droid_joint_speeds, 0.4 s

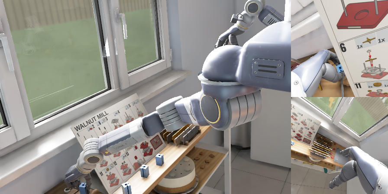R joints 75 85 -49 100 77 -96 18, 459 -374 422, 0 0 -100, 100 0 0, 96, tips 15 -12 123, 21 106 124, 4 106 125, -13 107 122, -28 104 102. L joints -16 65 101 51 -46 -35 -28, 668 311 40, 10 -18 -98, -88 -48 0, 23, tips 15 -27 125, 24 -66 125, 6 -65 126, -10 -40 66, -21 -39 60. Torso joints 615. Base. Camera -234 711 706, 72 -61 -33, -67 -73 -10

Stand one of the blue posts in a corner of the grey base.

[0.00, 0.00, 0.00, 0.00, 0.00, 0.00, 0.00, 0.00, 0.000, 0.000, 0.000, 0.000, 0.000, 0.000, 0.000, 0.000, 0.000, 0.000, 0.000, 0.000, 0.000, 0.000, 0.000, 0.00, 0.00, 0.00, -0.01, 0.00, 0.00, 0.01, 0.93, 0.002, -0.033, -0.010, -0.002, 0.005, -0.004, 0.000, 0.013, -0.005, 0.000, 0.000, -0.007, 0.000, 0.000, -0.006, 0.000, 0.000, 0.000, 0.000]
